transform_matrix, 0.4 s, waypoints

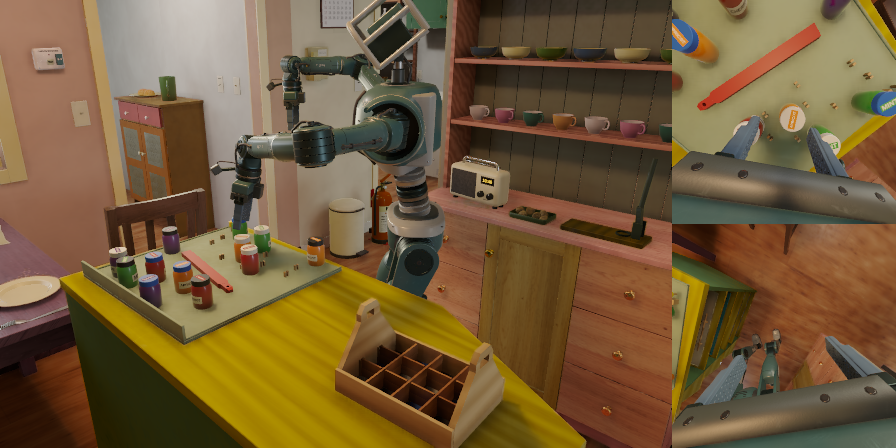R 399 -309 302, 0 0 -100, 0 -100 0, 110. L 451 271 135, 20 1 -98, -6 -100 -2, 66. Base. Camera 54 1612 624, 9 -93 -34, -100 -10 -1
right matrix: 1.000 0.000 0.001 0.399 0.000 -1.000 -0.001 -0.309 0.001 0.001 -1.000 0.302; gripper: 0.110
left matrix: 0.977 -0.063 0.202 0.451 -0.066 -0.998 0.010 0.271 0.201 -0.023 -0.979 0.135; gripper: 0.066
base: 0.000 0.000 0.000

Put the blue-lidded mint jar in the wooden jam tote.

right matrix: 1.000 0.000 0.001 0.399 0.000 -1.000 0.000 -0.310 0.001 0.000 -1.000 0.301
left matrix: 0.953 -0.224 0.204 0.505 -0.220 -0.975 -0.043 0.114 0.208 -0.004 -0.978 0.119
